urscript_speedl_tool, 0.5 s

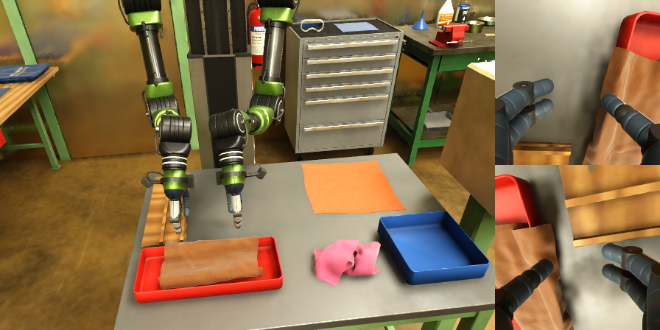R -201 632 728, -2 100 -7, -1 7 100, 49, tips 0 -34 146, 12 33 147, -12 33 147. L -54 632 742, 2 100 -7, 13 -7 -99, 49, tips 0 34 146, 12 -32 147, -12 -32 147. Base. Camera 1560, -2 54 84, 100 4 0

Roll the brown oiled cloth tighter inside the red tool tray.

speedl(in_tool([-0.006, -0.006, 0.007, -0.07, -0.01, 0.00]), a=5) # right
rq_move(125) # right
set_thumb([0.000, -0.013, 0.000]) # right
set_index([0.000, 0.012, 0.000]) # right
set_middle([0.000, 0.012, 0.000]) # right
speedl(in_tool([-0.003, 0.007, 0.006, 0.08, 0.00, 0.00]), a=5) # left
rq_move(125) # left
set_thumb([0.000, 0.013, 0.000]) # left
set_index([0.000, -0.013, 0.000]) # left
set_middle([0.000, -0.013, 0.000]) # left
set_base([0.000, 0.000, 0.000])
